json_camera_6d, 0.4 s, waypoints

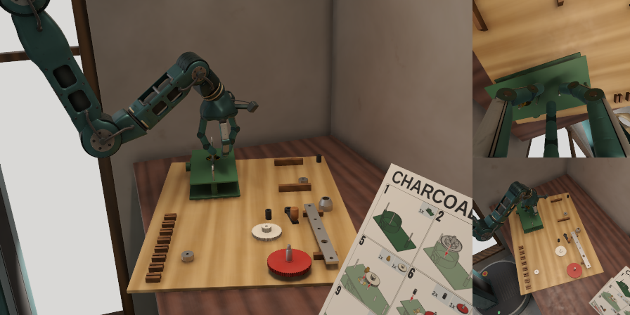R -38 -20 1291, 7 92 39, -70 32 -64, 30, tips 0 -23 153, 20 12 153, -20 12 152. Base. Camera 562, -5 -93 -37
{"arm": {"position": [-0.038, -0.020, 1.291], "rotation": [0.708, 0.230, -0.668, -0.703, 0.319, -0.636], "gripper": 0.030, "thumb": [0.000, -0.023, 0.153], "index": [0.020, 0.012, 0.153], "middle": [-0.020, 0.012, 0.152]}, "base": [0.000, 0.000, 0.000]}

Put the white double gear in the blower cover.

{"arm": {"position": [0.018, 0.061, 1.167], "rotation": [0.495, 0.293, -0.818, -0.867, 0.234, -0.441], "gripper": 0.030, "thumb": [0.000, -0.023, 0.153], "index": [0.021, 0.011, 0.153], "middle": [-0.020, 0.012, 0.152]}, "base": [0.000, 0.000, 0.000]}
